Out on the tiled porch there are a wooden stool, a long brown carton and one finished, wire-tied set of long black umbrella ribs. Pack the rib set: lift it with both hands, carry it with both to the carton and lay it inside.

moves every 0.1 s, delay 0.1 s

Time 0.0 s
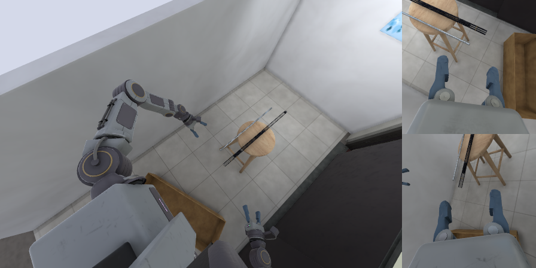C569 R565691225511553584584541463072e574609168 L501688329566570471444518419072e437597325

hold
B500501505
B500502518
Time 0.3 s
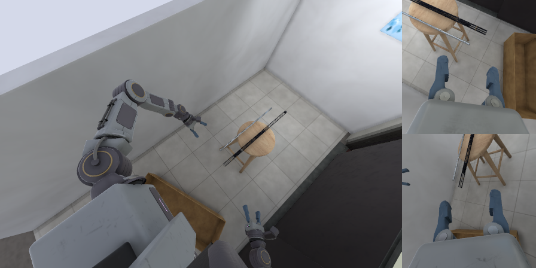C569 R565691225511553584584541463072e574609168 L501688329566569470444518419072e438597325

B500504535
B500505551
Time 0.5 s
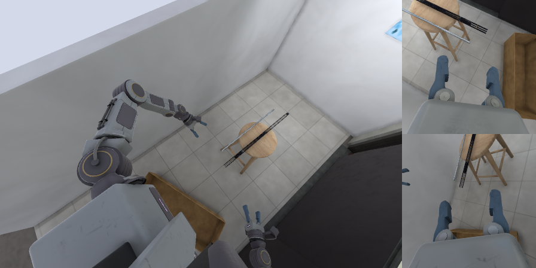C569 R565691225511553584584541463072e574609167 L502688328566569470444518419072e439597325

B500506562
B499507567
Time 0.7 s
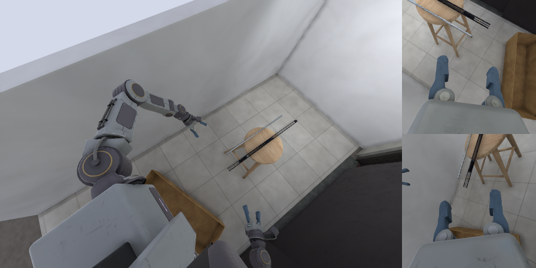C569 R565691225511553584584541463072e573609166 L501688329566570471444518419072e440597325

B499507566
B500507560
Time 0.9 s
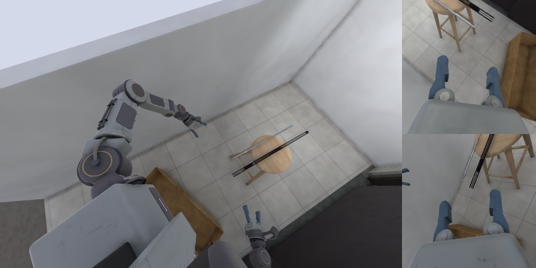C569 R565691225511553584584541463072e573609165 L501688329566569471444518419072e440597325

B500505550
B500504534
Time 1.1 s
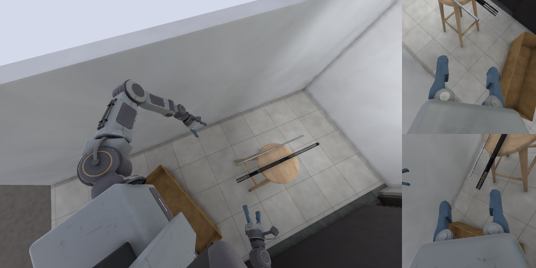C569 R564691225511553584584541463072e574609166 L501688329566570471444518419072e440597325

B500502516
hold
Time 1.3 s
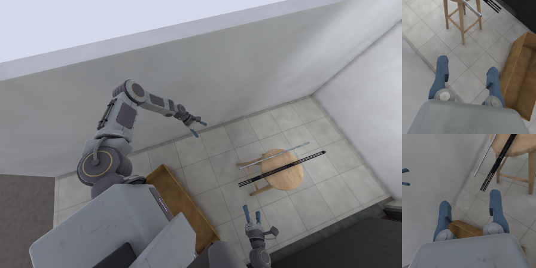C569 R565691225511553584584541463072e574609167 L501688329566569471444518419072e438597325

hold
hold
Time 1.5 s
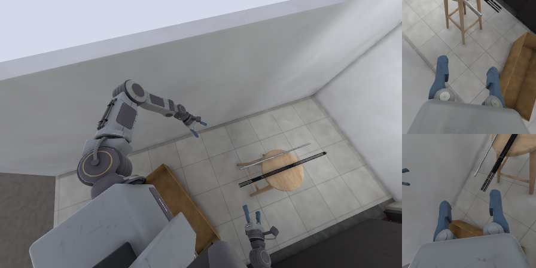C569 R565691225511553584584541463072e574609168 L501688329566569470444518419072e437597325

hold
hold
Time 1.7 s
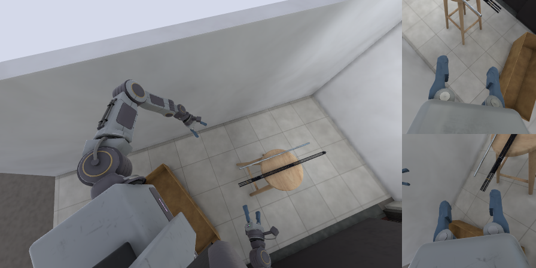C569 R565691225511553584584541463072e574609168 L501688329566569470444518419072e437597325

hold
R502495502498496492490 L504495497499499501490
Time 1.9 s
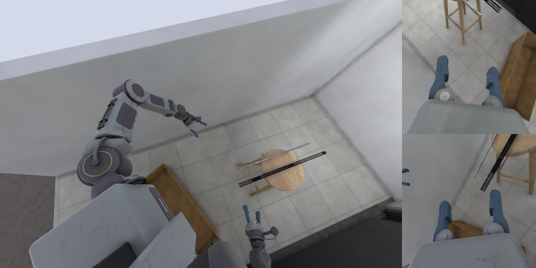C569 R565691225511553584584541463072e574609168 L501688329566570470444518419072e437597325

R505490505495491483500 L508490494497498502500
R508483509491484472500 L513484490496496504500
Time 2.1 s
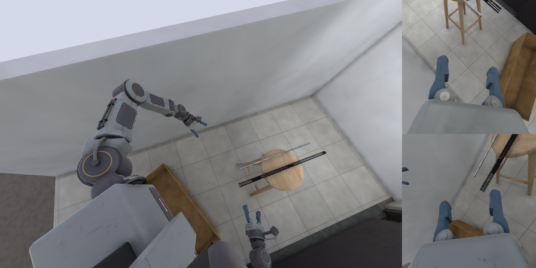C569 R565690225512553584586537465072e574608168 L502687328565570470445517419070e437597325

R511479512488480464500 L517480488494495505500
R512476513486476460500 L520476486494495505500
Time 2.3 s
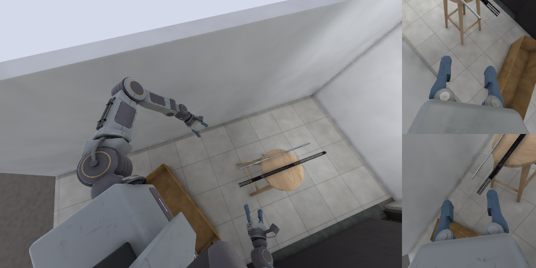C569 R566688227513555582594520471062e576605170 L504684327565570470446514417062e438595325

R513475513486474458500 L520475484493495506500
R513475514485473458500 L520475483493495506500
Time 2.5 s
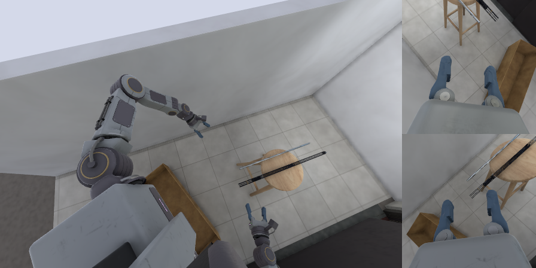C569 R568684229515558580599496484062e577600173 L507680324563571469449509415062e438593325

R514475514484472458500 L521476483493494506500
R514476514483472459500 L521476484494494506500
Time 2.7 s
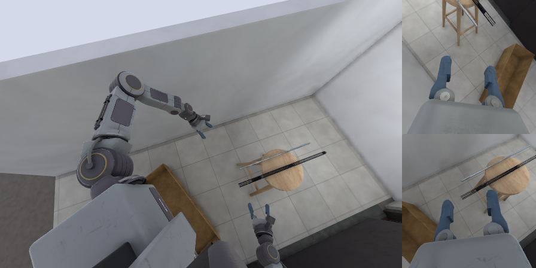C569 R570679231518561578596471501062e578594176 L511676321562572469451504413062e439590326

R514476514483471460500 L521477484494494506500
R514476514482470461500e492458534 L522477483494494506500
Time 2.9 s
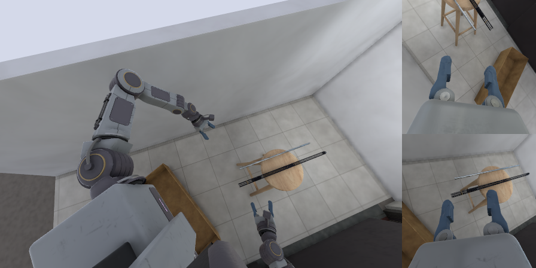C569 R573675233520564575585451519062e578587181 L514672319560573468454499411062e440588326

R514477514481470462500e488457536 L522477482493494506500
R515477513481469462500e483459539 L522478483493494506500
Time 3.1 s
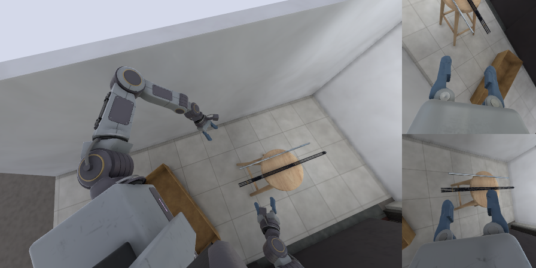C569 R575671236522566572567436538062e577580186 L518669316559574468458495410062e441585326

R515477513481469463500e479460538 L522478483494494506500
R515477514480468464500e475461537 L521479482494494506500
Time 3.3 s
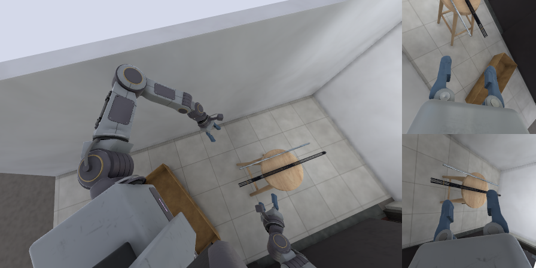C569 R577668238524569569543429556062e575573192 L522665313558575467461489408062e443583326

R515478514479468465500e471463536 L522478482494494506500
R515478514478467466500 L522479482494494506500
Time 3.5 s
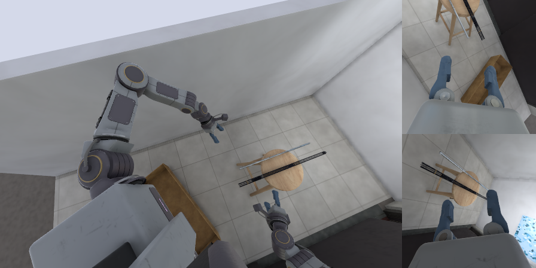C569 R580664240526571566517430569062e571567198 L525661310556576466465485408062e446582326

R516479514478467467500 L523479482494494506500
R516479513478466467500 L522480481494494506500
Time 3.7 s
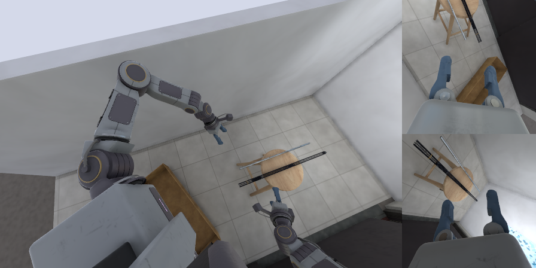C569 R582660243528573562489438578062e566561204 L529658307555576466469481407062e449580325

R516479513478466468500 L522481481494494506500
R516479514477465469500 L523481481494494506500
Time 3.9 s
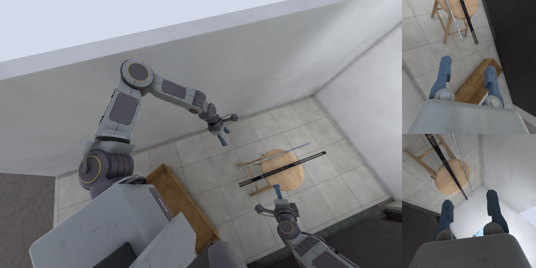C569 R585657245531575559463453580062e560556209 L533654304553577465473476407062e452578325

R516480515476464470500e468485521 L523481481494494506500
R517480514475464471500e476486512 L523481481495494506500
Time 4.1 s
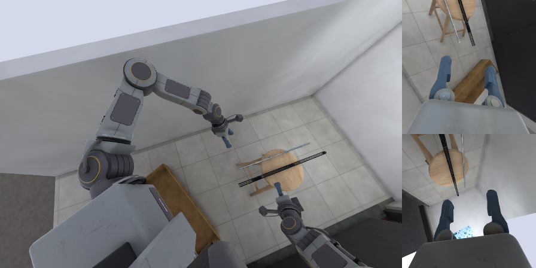C569 R587653247533577555440472575062e555553213 L537651301552578464477472407062e455577324

R517480514475464472500e483487504 L523481481495494506500
R517481513475464474500e489488499 L524482480495493506500
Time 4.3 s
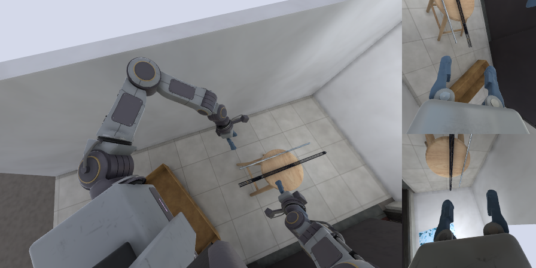C569 R590650249535579551423493563062e550551216 L540648298550578464481469407062e459575323

R517481514475463475500e492490498 L524482480495493506500
R517481514474462476500e492492499 L524483480495493506500
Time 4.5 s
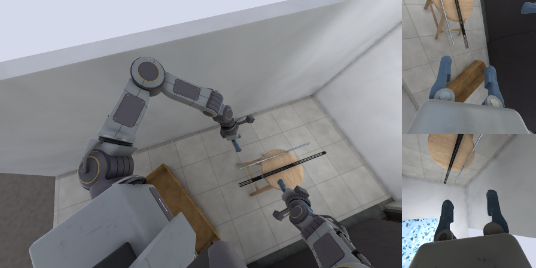C569 R593647252537580547412514545062e548549216 L544645295549579463486465407062e463574321

R517481515473462476500e493494500 L524483480495494506500
R518482515473461477500e495496500 L524484480495493506500
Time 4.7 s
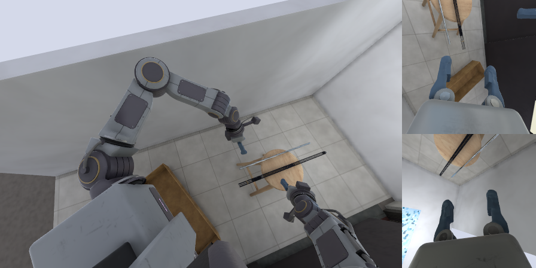C569 R596644254538582543408532522062e547547216 L548642292548580463491462408062e467572320

R518482515473461478500e497498500 L524484479495493506500
R518483514472461479500e497500503 L524485479495493507500
